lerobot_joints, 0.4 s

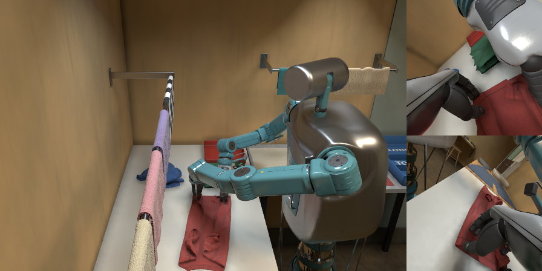R joints 18 48 -30 117 71 -68 -42, 364 -189 27, 0 0 -100, 20 98 0, 25, tips 15 27 125, 21 67 125, 4 67 126. L joints 75 -18 -96 39 93 -40 -29, 486 -201 28, 0 0 -100, -19 98 0, 25, tips 15 -27 125, 21 -67 126, 4 -67 126. Torso joints 297. Base. Camera 478 1131 986, -1 -89 -45, -100 1 0
{"right_j1.pos": 17.6, "right_j2.pos": 48.1, "right_j3.pos": -29.6, "right_j4.pos": 117.1, "right_j5.pos": 70.6, "right_j6.pos": -67.7, "right_j7.pos": -42.2, "right_grip.pos": 27, "right_thumb_x.pos": 14.8, "right_thumb_y.pos": 26.8, "right_thumb_z.pos": 124.6, "right_index_x.pos": 20.9, "right_index_y.pos": 67.3, "right_index_z.pos": 125.5, "right_middle_x.pos": 4.1, "right_middle_y.pos": 67.2, "right_middle_z.pos": 125.6, "left_j1.pos": 75.1, "left_j2.pos": -17.9, "left_j3.pos": -96.2, "left_j4.pos": 38.9, "left_j5.pos": 92.8, "left_j6.pos": -40.1, "left_j7.pos": -28.9, "left_grip.pos": 26, "left_thumb_x.pos": 14.7, "left_thumb_y.pos": -26.8, "left_thumb_z.pos": 124.6, "left_index_x.pos": 21.1, "left_index_y.pos": -67.2, "left_index_z.pos": 125.6, "left_middle_x.pos": 4.0, "left_middle_y.pos": -67.2, "left_middle_z.pos": 125.7, "t1.pos": 297.1, "forward.pos": 0.0, "left.pos": 0.0, "turn_left.pos": 0.0}

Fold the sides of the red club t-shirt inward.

{"right_j1.pos": 17.5, "right_j2.pos": 47.9, "right_j3.pos": -29.8, "right_j4.pos": 116.9, "right_j5.pos": 70.4, "right_j6.pos": -67.6, "right_j7.pos": -42.3, "right_grip.pos": 26, "right_thumb_x.pos": 15.1, "right_thumb_y.pos": 27.1, "right_thumb_z.pos": 124.9, "right_index_x.pos": 20.9, "right_index_y.pos": 67.4, "right_index_z.pos": 125.5, "right_middle_x.pos": 4.1, "right_middle_y.pos": 66.7, "right_middle_z.pos": 125.5, "left_j1.pos": 75.3, "left_j2.pos": -16.6, "left_j3.pos": -97.8, "left_j4.pos": 41.9, "left_j5.pos": 90.3, "left_j6.pos": -37.9, "left_j7.pos": -22.7, "left_grip.pos": 27, "left_thumb_x.pos": 14.8, "left_thumb_y.pos": -26.5, "left_thumb_z.pos": 124.6, "left_index_x.pos": 21.1, "left_index_y.pos": -67.3, "left_index_z.pos": 125.6, "left_middle_x.pos": 4.0, "left_middle_y.pos": -67.3, "left_middle_z.pos": 125.9, "t1.pos": 297.1, "forward.pos": 0.0, "left.pos": 0.0, "turn_left.pos": 0.0}
